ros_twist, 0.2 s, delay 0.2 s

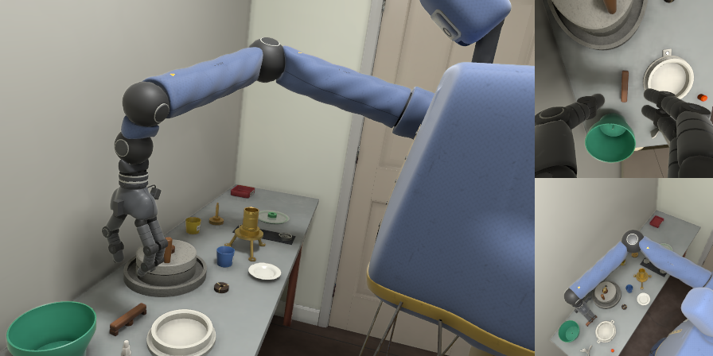R 641 353 159, -1 0 -100, -100 -9 1, 63, tips 0 -44 176, 15 42 178, -15 42 178. Base. Camera 26 869 579, 47 -84 -25, -85 -51 11

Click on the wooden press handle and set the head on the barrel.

twist: {linear: {x: -0.003, y: 0.004, z: -0.158}, angular: {x: -0.01, y: 0.00, z: 0.01}}
gripper: {position: 0.064}
thumb: {thumb_x: 0.000, thumb_y: 0.000, thumb_z: 0.000}
index: {index_x: 0.000, index_y: 0.000, index_z: 0.000}
middle: {middle_x: 0.000, middle_y: 0.000, middle_z: 0.000}
cmd_vel: {linear: {x: 0.000, y: 0.000}, angular: {z: 0.00}}
